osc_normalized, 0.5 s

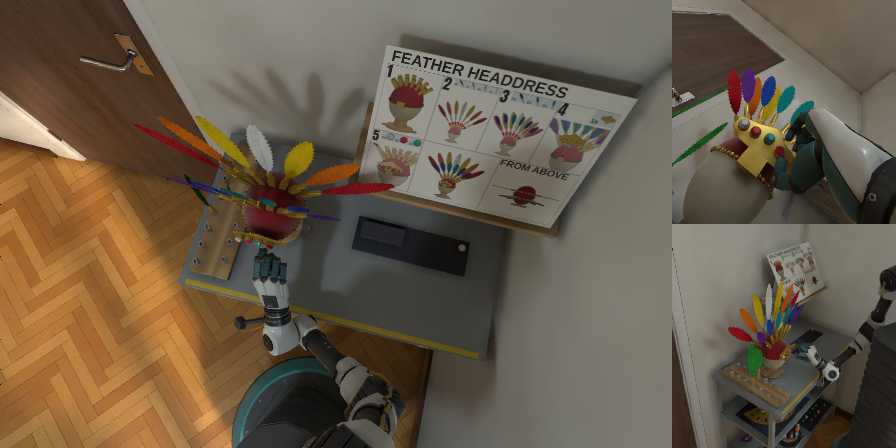R 367 -395 185, 53 -85 -2, 19 10 98, 17, tips 17 24 106, 17 69 108, 6 43 72, -10 40 63, -22 40 56. Base. Camera 115 -297 1171, 16 -23 -96, -80 -60 1

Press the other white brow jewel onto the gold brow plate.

[-0.435, -0.353, -0.189, 0.519, -0.024, -0.173, 0.64, 0.000, 0.000, 0.000, 0.000, 0.000, 0.000, 0.005, 0.001, 0.007, 0.000, 0.001, 0.010, 0.006, -0.004, 0.009, 0.000, 0.000, 0.000]
